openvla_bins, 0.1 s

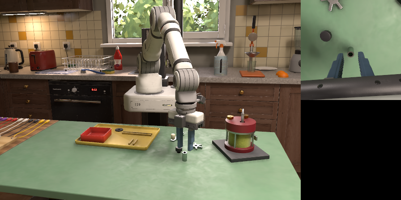R 118 154 957, 2 97 25, 78 14 -61, 30. Base. Camera 438, -2 -97 -24

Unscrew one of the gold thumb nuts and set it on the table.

135 108 127 129 146 132 69 128 128 128
